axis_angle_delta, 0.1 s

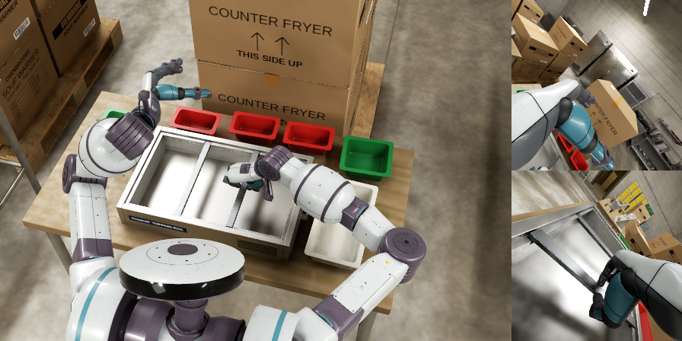R 734 68 88, 30 1 -95, 0 100 1, 5, tips 24 42 133, 26 79 134, 9 56 78. L 621 160 651, 75 -63 -20, -63 -77 8, 119, tips 21 13 152, 30 -130 154, 6 -130 154. Base. Camera -391 -318 1678, 59 18 -78, 28 -96 -2

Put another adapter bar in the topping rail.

right position: -0.1 0.3 0.0; rotation: 0.80 -0.56 0.22 0.1; gripper: 0.0; thumb: 0.1 0.7 -0.3; index: 0.1 -0.6 -0.2; middle: 0.0 0.0 0.1
left position: -0.1 0.0 0.0
base: 0.0 0.0 0.0
